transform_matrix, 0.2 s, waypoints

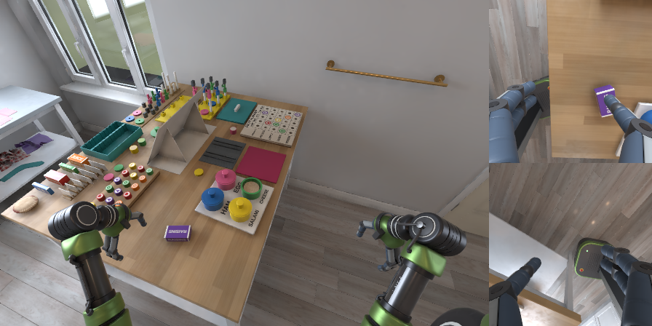R 401 -410 1009, 0 0 -100, -96 -29 0, 90, tips 0 -54 145, 12 53 146, -12 53 146. L 474 348 998, 0 0 -100, 90 -43 0, 103, tips 0 60 145, 12 -60 146, -12 -59 146. Base. Camera 114 -4 1691, 70 -3 -71, -5 -100 0
right matrix: 0.288 -0.958 0.000 0.401 -0.958 -0.288 0.004 -0.410 -0.004 -0.001 -1.000 1.009; gripper: 0.090; thumb: 0.000 -0.054 0.145; index: 0.012 0.053 0.146; middle: -0.012 0.053 0.146
left matrix: 0.429 0.903 0.005 0.474 0.903 -0.429 0.002 0.348 0.004 0.003 -1.000 0.998; gripper: 0.103; thumb: 0.000 0.060 0.145; index: 0.012 -0.060 0.146; middle: -0.012 -0.059 0.146
base: 0.000 0.000 0.000

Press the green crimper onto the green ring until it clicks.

right matrix: 0.290 -0.957 -0.001 0.401 -0.957 -0.290 0.004 -0.410 -0.004 -0.001 -1.000 1.009; gripper: 0.089
left matrix: 0.429 0.903 0.005 0.474 0.903 -0.429 0.002 0.348 0.004 0.004 -1.000 0.998; gripper: 0.102
base: 0.000 0.006 -0.025
